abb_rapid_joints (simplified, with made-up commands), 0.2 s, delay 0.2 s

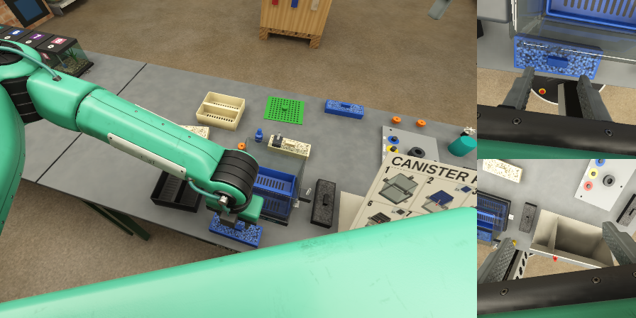R joints -3 125 17 102 126 -94 19, 457 -471 465, 0 0 -100, 0 -100 0, 110. L joints 91 6 -109 126 -100 74 -89, 306 -42 96, 0 0 -100, -51 -86 0, 54. Torso joints 650. Base. Camera 124 -16 629, 55 -11 -83, -19 -98 0
T_ROB_R: MoveAbsJ [-2.8,124.5,16.5,102.3,126.5,-93.5,19.5], v10, fine, tool0;
T_ROB_R: g_MoveTo 110.0;
T_ROB_L: MoveAbsJ [91.3,5.8,-109.4,125.8,-100.5,73.9,-89.1], v10, fine, tool0;
T_ROB_L: g_MoveTo 54.1;
Set_torso [649.9];
Set_base [0.0,0.0,0.0];

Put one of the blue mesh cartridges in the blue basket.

T_ROB_L: MoveAbsJ [87.1,4.8,-113.8,122.4,-105.8,71.8,-88.8], v150, fine, tool0;
Set_base [-0.1,0.1,0.0];
